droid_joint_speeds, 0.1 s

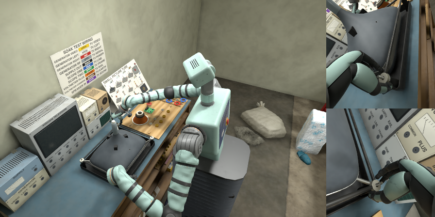R joints 71 20 -51 68 64 -73 45, 622 24 860, 0 -1 -100, 86 52 0, 30, tips 13 18 104, 20 60 105, 5 61 105. L joints -4 50 20 120 107 -97 -5, 367 372 860, 0 0 -100, -68 73 0, 18, tips 13 -18 104, 13 -60 105, 5 -37 55. Torso joints 223. Base. Camera -99 873 1868, 32 -71 -63, -91 -41 0

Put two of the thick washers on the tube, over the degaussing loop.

[0.00, 0.00, 0.00, 0.00, 0.00, 0.00, 0.00, 0.59, 0.000, 0.000, 0.000, 0.000, 0.000, 0.000, 0.000, 0.000, 0.000, 0.00, 0.00, 0.00, 0.00, 0.00, 0.00, 0.00, 0.74, 0.000, 0.000, 0.000, 0.000, 0.000, 0.000, 0.000, -0.001, 0.024, 0.000, 0.000, 0.000, 0.00]
